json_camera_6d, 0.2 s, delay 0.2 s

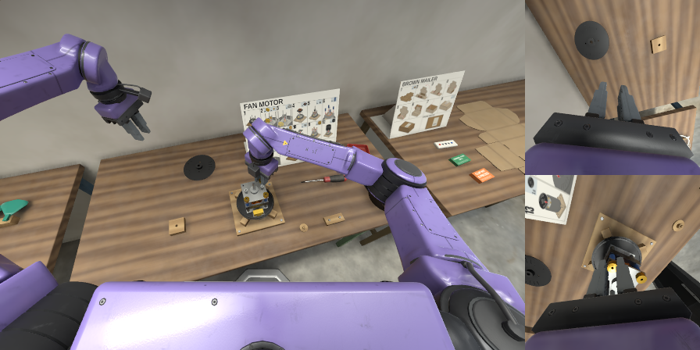R -4 16 640, 0 54 84, 77 53 -34, 18. L -375 -131 567, 1 54 84, -26 81 -52, 23. Base. Head 0 57. Camera 714, 0 -54 -84
{"right": {"position": [-0.004, 0.016, 0.640], "rotation": [0.635, -0.647, 0.423, 0.773, 0.534, -0.343], "gripper": 0.018}, "left": {"position": [-0.375, -0.131, 0.567], "rotation": [0.966, 0.212, -0.146, -0.257, 0.814, -0.521], "gripper": 0.023}, "base": [0.000, 0.000, 0.000], "head": [0.002, 1.001]}

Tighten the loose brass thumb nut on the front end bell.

{"right": {"position": [-0.002, 0.017, 0.640], "rotation": [0.998, -0.046, 0.030, 0.055, 0.839, -0.541], "gripper": 0.000}, "left": {"position": [-0.374, -0.130, 0.566], "rotation": [0.966, 0.212, -0.146, -0.257, 0.814, -0.521], "gripper": 0.023}, "base": [0.000, 0.000, 0.000], "head": [0.002, 0.999]}
